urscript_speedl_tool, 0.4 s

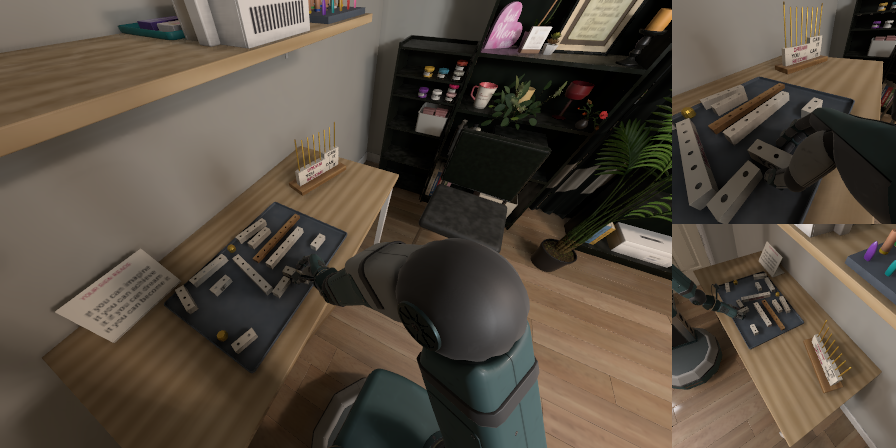R -122 650 359, -67 74 6, 21 11 97, 36, tips 15 21 124, 24 73 125, 6 72 125. Base. Head 35 49. Camera 1437, 0 75 66, 100 0 0

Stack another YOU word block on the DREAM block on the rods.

speedl(in_tool([0.000, 0.000, 0.000, 0.00, 0.00, 0.00]), a=5)
rq_move(186)
set_thumb([0.000, 0.013, 0.000])
set_index([0.000, -0.013, 0.000])
set_middle([0.000, -0.013, 0.000])
set_base([0.000, 0.000, 0.000])
set_head([0.00, 0.00])
